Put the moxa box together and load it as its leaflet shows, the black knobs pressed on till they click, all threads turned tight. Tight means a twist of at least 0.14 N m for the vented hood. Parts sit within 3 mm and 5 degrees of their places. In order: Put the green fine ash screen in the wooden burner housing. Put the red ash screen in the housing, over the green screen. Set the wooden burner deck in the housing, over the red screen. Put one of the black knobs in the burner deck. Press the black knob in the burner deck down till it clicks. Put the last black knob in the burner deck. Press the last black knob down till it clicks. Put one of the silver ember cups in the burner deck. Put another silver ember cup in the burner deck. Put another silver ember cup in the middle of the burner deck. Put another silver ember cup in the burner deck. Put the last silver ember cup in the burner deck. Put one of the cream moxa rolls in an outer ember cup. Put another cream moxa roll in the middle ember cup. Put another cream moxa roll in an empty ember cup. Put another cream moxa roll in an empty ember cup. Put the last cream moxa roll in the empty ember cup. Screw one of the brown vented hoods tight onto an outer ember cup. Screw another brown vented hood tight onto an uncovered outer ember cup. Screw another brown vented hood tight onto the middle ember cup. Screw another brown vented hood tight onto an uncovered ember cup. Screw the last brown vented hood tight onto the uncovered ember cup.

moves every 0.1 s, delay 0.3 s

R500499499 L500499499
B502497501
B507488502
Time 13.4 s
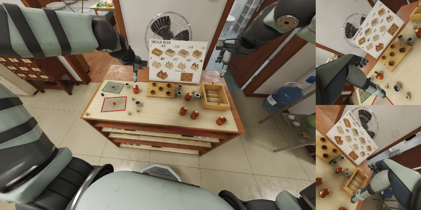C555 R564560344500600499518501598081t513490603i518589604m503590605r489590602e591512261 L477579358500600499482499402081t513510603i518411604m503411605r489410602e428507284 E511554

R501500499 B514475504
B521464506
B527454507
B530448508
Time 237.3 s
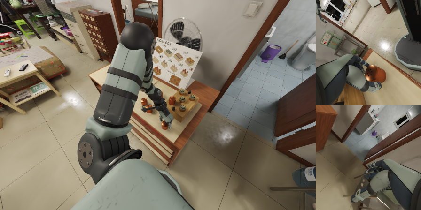C552 R635578207500600500571500570081t513490603i518589604m503590605r489590602e570501215 L512636325500600500430500571036t513494604i512427605m505464562r492466555e488525326 E543552

Lt500494500i501505500
Li500505500
Lt500495500i500505500
Li500505500
Lt500496500i500505500
Lt500498500i500502500
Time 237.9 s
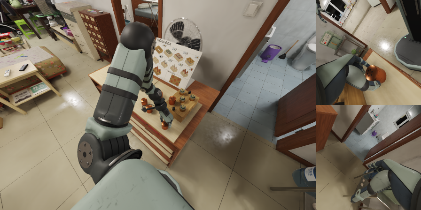C552 R635578207500600500571500570081t513490603i518589604m503590605r489590602e570501215 L512636325500600500430500571029t513489604i513432605m505464562r492466555e488525326 E543552

Lt500495500i500505500m500500498r500500498
L499495500m500500497
L500483501500499500500t501493499i501506499r500500497
L504470504500496500500t500493499i501507499m500500497
L511459510500490500500r500500498
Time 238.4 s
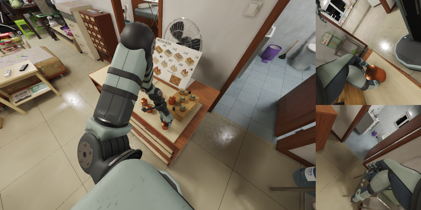C552 R635578207500600500571500570081t513490603i518589604m503590605r489590602e570501215 L512636325500600500430500571026t513488604i512434606m505464561r492466554e487524326 E543552

L518454516499484500500m500500498r500499498
L522453520499480500500
L526458524499477500500m500499498
L531467529500473500500
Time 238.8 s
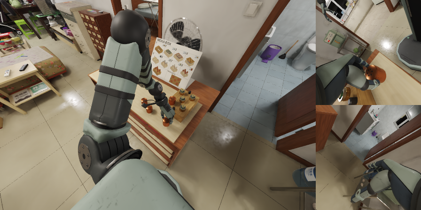C552 R635578207500600500571500570081t513490603i518589604m503590605r489590602e570501215 L515623328500600501423500564025t513487604i513435605m505464558r492466552e482514319 E543552

L535476533500469499500
L538483535500467499500
L539489535500466499500
L539496536500466499500
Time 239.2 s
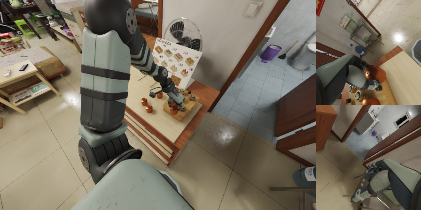C552 R635578207500600500571500570081t513490603i518589604m503590605r489590602e570501215 L528607339499600500405499533026t512487604i513435605m505463556r492465550e479509313 E543552

L539501536500465500500
L538504535500465500500
L535504532501469499500
L527503525501476499500
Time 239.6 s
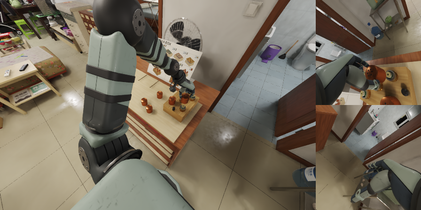C552 R635578207500600500571500570081t513490603i518589604m503590605r489590602e570501215 L544604354500600499401500485026t512487604i513435605m505463556r492465550e487511313 E543552

L517502516501483500500
L507501507
hold
hold
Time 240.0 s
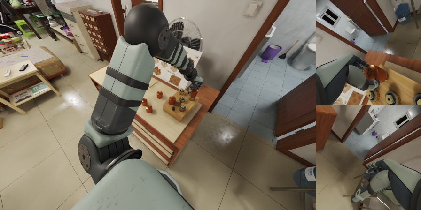C552 R635578207500600500571500570081t513490603i518589604m503590605r489590602e569501215 L557606367500600499415500447026t512487604i513435605m505463556r492465550e497516312 E543552

hold
hold
L499506500
L498513500
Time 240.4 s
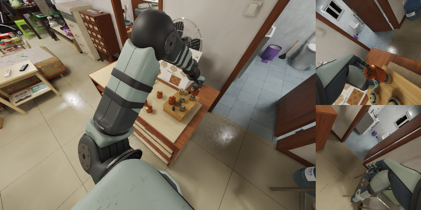C552 R635578207500600500571500570081t513490603i518589604m503590605r489590602e570501215 L558606368500600500417500444026t512487604i513435605m505463556r492465550e499516312 E543552

L498517500
L498517500
L499516500
L499515499
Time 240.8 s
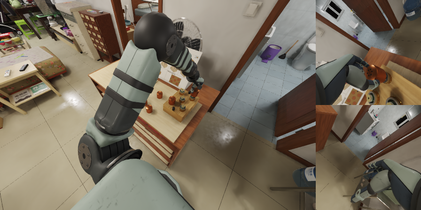C552 R635578207500600500571500570081t513490603i518589604m503590605r489590602e570501215 L558610368500600500417500444026t512487604i513435605m505463556r492465550e500518313 E543552

L499513499
L498512499
L499507500
hold
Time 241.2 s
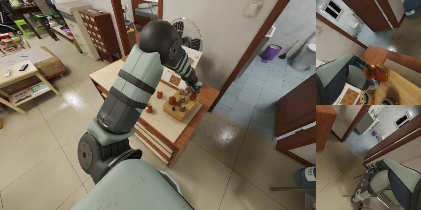C552 R635578207500600500571500570081t513490603i518589604m503590605r489590602e570501215 L558617368500600500417500444026t512487604i513435605m505463556r492465550e501522316 E543552

Lt502493500r500499499
L499500499500500501500
hold
hold
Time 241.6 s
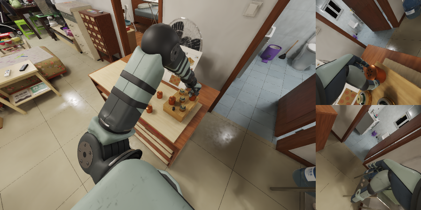C552 R635578207500600500571500570081t513490603i518589604m503590605r489590602e570501215 L558619368500600500417500444026t513487604i513435605m505463556r492465550e502523316 E543552

L499500499500520500500
L499501499500540500500
L499501500500550499500
L499501500500550500500
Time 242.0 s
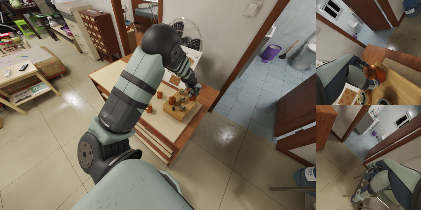C552 R635578207500600500571500570081t513490603i518589604m503590605r489590602e570501216 L558619368498600500412499452026t513487605i512435605m505463556r492464549e501524318 E543552

L500501499500549500500
L501501498500548500500
L500501498500546500500t499493499i501505500e494561527
L499501498500543500500e497564521
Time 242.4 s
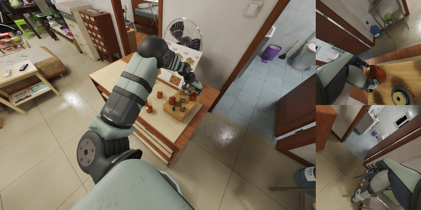C552 R635578207500600500571500570081t513490603i518589604m503590605r489590602e570501215 L559619368499600501404499529026t514488605i512436605m505463556r492464549e497536330 E543552

L497501499500531500500
L497500499499515500500
hold
hold
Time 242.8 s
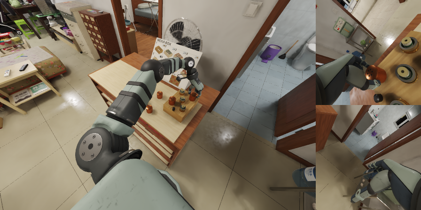C552 R635578207500600500571500570081t513490603i518589604m503590605r489590602e570501215 L559619368500600501430499572026t514487605i513435606m505463556r492464549e496559337 E543552

L499501499500500500500t499494499
hold
L499500498i501507499
hold
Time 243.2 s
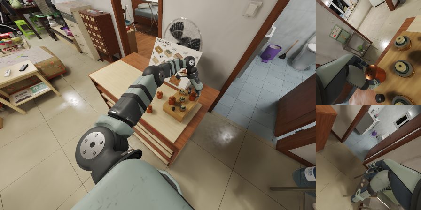C552 R635578207500600500571500570081t513490603i518589604m503590605r489590602e570501215 L559619368500600501433500574026t513487604i513435606m505463556r492464549e496561338 E543552

hold
Lt500497500i500503500
L498499499t500499500i500499500
Lt500501500
Li500499500
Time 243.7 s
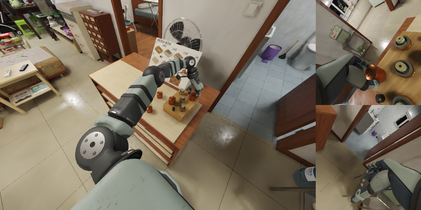C552 R635578207500600500571500570081t513490603i518589604m503590605r489590602e570501215 L558619368500600500433500574027t513488604i512434605m505463556r492464549e496561338 E543552

Lt500501500
L499497498500499500500t500502500i500499500
L499492498500492500500t500505500i500495500
L500488498500483500500t500505500i500494500m500501503r500501503
L500489498500470500500i500496500m500500505r500501504
L499495498500460500500m500500505r500501504
L498497499500452499500r500501503
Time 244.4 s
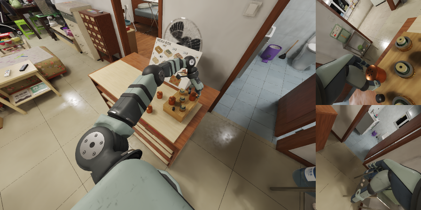C552 R635578207500600500571500570081t513490603i518589604m503590605r489590602e570501215 L559617368499600500425499566034t513492604i512429605m505463556r492465550e495555337 E543552

L498499500500449499500m500500502e502451472
L498499500501447500500
L498500499500447500500r500500501
L499500499500447500500
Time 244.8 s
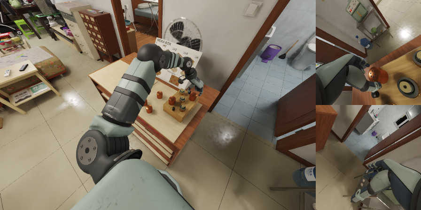C552 R635578207500600500571500570081t513490603i518589604m503590605r489590602e570501215 L559615367499600500401499516036t513494604i512428605m505463561r492466554e495531327 E543552

L500500499500447500500
L501499498501447500500
L501499498500447500500
L501500498500447500500
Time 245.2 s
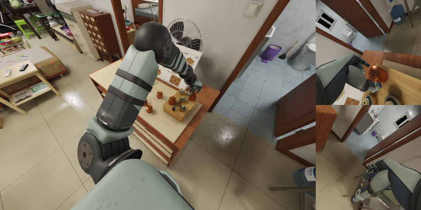C552 R635578207500600500571500570081t513490603i518589604m503590605r489590602e570501215 L558616368499600499418499443036t513494604i512428605m505463562r492466555e501521315 E543552

L501500499500447500500
L501501498500446500500
L500501498500446499500
L500502498499447499500
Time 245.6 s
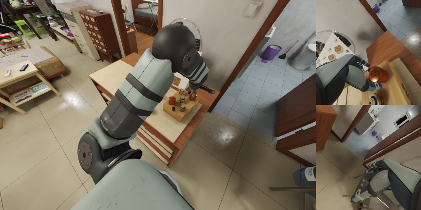C552 R635578207500600500571500570081t513490603i518589604m503590605r489590602e570501216 L558615368499600499480499402036t513494604i512428605m505463562r492466556e514524304 E543552

L499502499499450500500
L500502497499462500500
L501501496500481499500
L499499498500495500500
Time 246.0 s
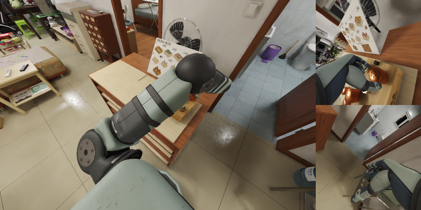C552 R635578207500600500571500570081t513490603i518589604m503590605r489590602e570501216 L558615368500600500554500416036t513494604i512428605m505463562r492466556e526541302 E543552

L497499499
hold
hold
hold
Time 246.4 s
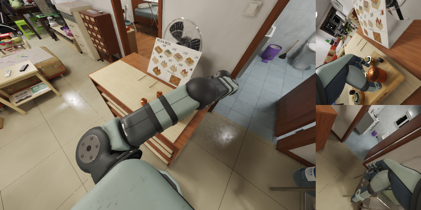C552 R635578207500600500571500570081t513490603i518589604m503590605r489590602e569501215 L558615368500600500574500432036t513494604i512428605m505463562r492466556e529548302 E543552

hold
L497500500
hold
hold
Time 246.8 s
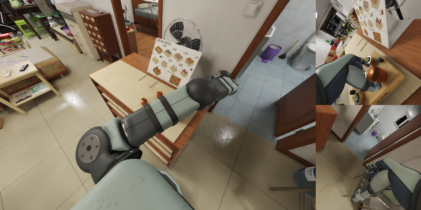C552 R635578207500600500571500570081t513490603i518589604m503590605r489590602e569501215 L558616368500600499573500432036t513494604i512428605m505463562r492466556e529548302 E543552

L498499499
hold
L498500500t500498500i500501500
L497504500t500495500i500504500
L497508500501500500500t500495500
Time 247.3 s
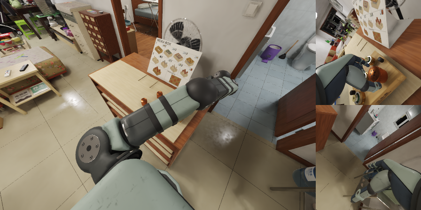C552 R635578207500600500571500570081t513490603i518589604m503590605r489590602e569501215 L558616368500600499573500432036t513494604i512428605m505463562r492466556e529548302 E543552

L497508500t500495500i500504500
L498506500t500496500i500505500
L498503500t500496500i500505500
Lt500501500i500505500
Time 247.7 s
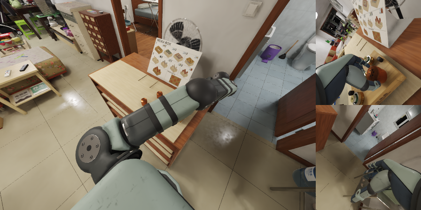C552 R635578207500600500571500570081t513490603i518589604m503590605r489590602e570501215 L558618368500600500573500432029t513489604i512432605m505463562r492466556e529549302 E543552

Lt500498500i501503500
Lt500493499i501507499m500500499r500500498
Lt500488498i501510498m500500497
L498500500500503500500i501510498r500500497
L497500501500520500500t501487498i501512498m500500497
L497500501500539500500m500500497r500500498
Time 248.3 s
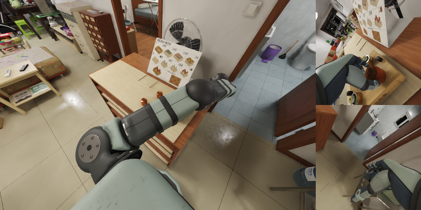C552 R635578207500600500571500570081t513490603i518589604m503590605r489590602e570501215 L558619368500600500573500432026t513488604i513436605m505463561r492466555e529550302 E543552

L498499500500551499500r500500498
L499499500500555499500m500500497r500500498e470457505
L499500499500556500500
L499500499500556500500t500488499m500500498r500500498
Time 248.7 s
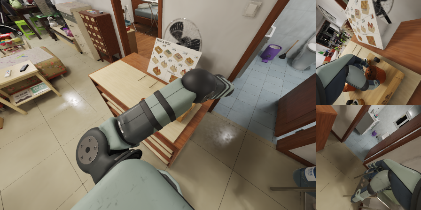C552 R635578207500600500571500570081t513490603i518589604m503590605r489590602e569501216 L557619368499600500544500410025t513487604i512436605m505463557r492466552e521534305 E543552

L499500500500556500500t499488498m500500498
L499500500500557500500
L499500500500556500500m500499498r500499498
L499500500500556500500
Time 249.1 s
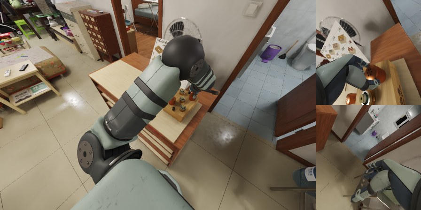C552 R635578207500600500571500570081t513490603i518589604m503590605r489590602e570501215 L558619368500600500466500406025t513487604i512436605m505463555r492466549e509522310 E543552

L499500500500556500500
L499500500500556500500
L500500499500556500500r500499499
L500500499500557500500
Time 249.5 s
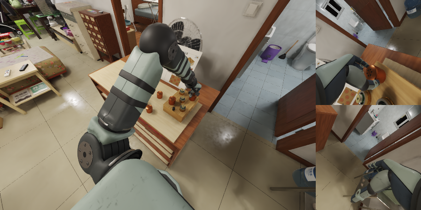C552 R635578207500600500571500570081t513490603i518589604m503590605r489590602e570501215 L559619368500600500409500460025t512487604i512436605m505462552r492465547e498526322 E543552

L500501498500555501500e494563531
L499501499501552501500e499567522
L497500500500538500500
L497500500499518500500
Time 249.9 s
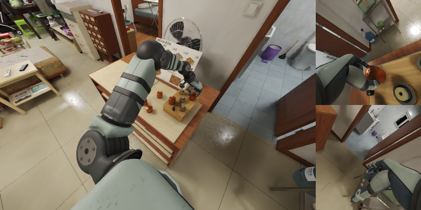C552 R635578207500600500571500570081t513490603i518589604m503590605r489590602e570501215 L559619368500600500408500538026t512488604i512437605m505462552r492464547e495545335 E543552

hold
hold
L498500499500500500500
hold
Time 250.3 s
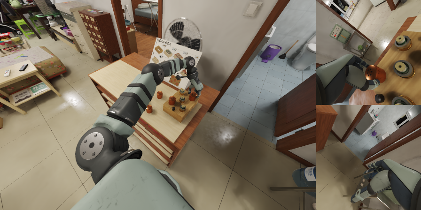C552 R635578207500600500571500570081t513490603i518589604m503590605r489590602e570501215 L558619368500600500433500574025t513487604i512436605m505462552r492464546e495560338 E543552

hold
Lt500494500i501506500
L498499499t500501500i500501500
Li500499500
Lt500501500
L499499499t500501500
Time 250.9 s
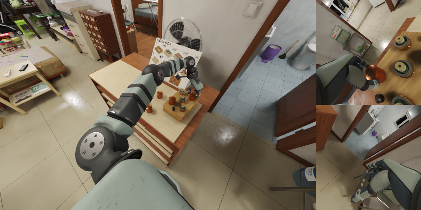C552 R635578207500600500571500570081t513490603i518589604m503590605r489590602e570501215 L558619368500600500433500574027t513488604i512434605m505462552r492464546e495560338 E543552

L499497498500499500500t500502500i500499500
L499492498500492500500t500505500i500496500
L499488499500483500500t500505500i500493500m500501504r500501504
L500490498500469500500i501495500m500501505
L499495498500456500500m500500505r500501504
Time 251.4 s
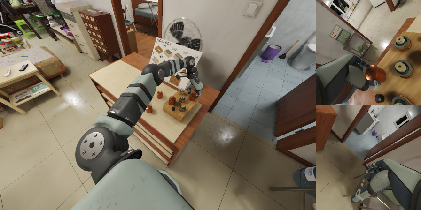C552 R635578207500600500571500570081t513490603i518589604m503590605r489590602e570501215 L558618368500600500430500571030t513490604i512432605m505462552r492464546e494557338 E543552

L498497499500449500500m500500505r500501505e493444478
L498498500500447499500m500500505
L498500499500447500500r500500504
L499500500501447500500r500500502
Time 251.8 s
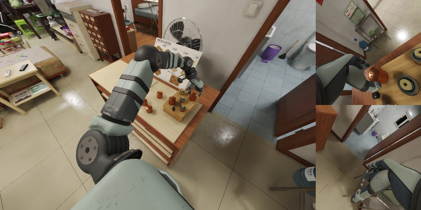C552 R635578207500600500571500570081t513490603i518589604m503590605r489590602e570501215 L559616368499600499402500522036t513494604i513427605m505463559r492466552e491535331 E543552

L500499499501447500500
L500499499500447500500
L500499498500447499500
L501500498500448500500
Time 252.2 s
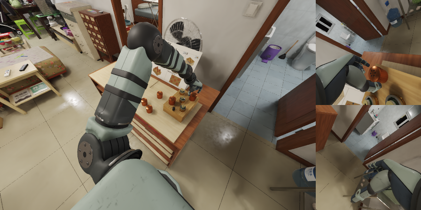C552 R635578207500600500571500570081t513490603i518589604m503590605r489590602e570501215 L558616368500600499415499448036t513494604i513427605m505463562r492466555e494522321 E543552

L501500499500447500500
L501500499500447500500
L500500499500446500500
L500501498500446500500
